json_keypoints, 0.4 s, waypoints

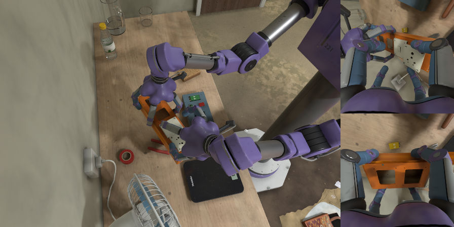R 751 -176 170, 13 2 -99, 57 82 10, 127, tips 0 -78 179, 69 -9 179, -7 69 179, -68 8 178. L 718 -21 245, 18 -71 -68, -75 36 -56, 98, tips 0 62 179, 56 0 178, 0 -56 178, -62 -2 179. Camera 884 283 947, -20 -46 -86, -92 39 0
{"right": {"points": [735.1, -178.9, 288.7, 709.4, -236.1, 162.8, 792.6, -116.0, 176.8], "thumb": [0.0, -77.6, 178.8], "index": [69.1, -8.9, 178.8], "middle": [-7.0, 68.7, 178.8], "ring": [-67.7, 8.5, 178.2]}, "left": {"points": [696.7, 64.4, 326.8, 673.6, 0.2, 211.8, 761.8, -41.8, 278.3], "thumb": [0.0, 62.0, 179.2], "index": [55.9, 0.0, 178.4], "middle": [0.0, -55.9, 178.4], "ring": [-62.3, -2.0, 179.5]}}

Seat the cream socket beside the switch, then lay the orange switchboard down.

{"right": {"points": [735.1, -179.7, 289.9, 713.7, -229.5, 164.4, 788.1, -122.2, 177.7], "thumb": [-2.0, -59.5, 177.8], "index": [39.8, 18.9, 171.7], "middle": [19.6, 41.7, 171.7], "ring": [-40.8, -19.5, 172.2]}, "left": {"points": [697.9, 65.3, 308.2, 679.9, -3.0, 198.3, 757.3, -39.1, 256.7], "thumb": [0.0, 57.9, 178.7], "index": [55.8, 0.0, 178.5], "middle": [0.0, -55.8, 178.5], "ring": [-55.5, 2.0, 178.5]}}
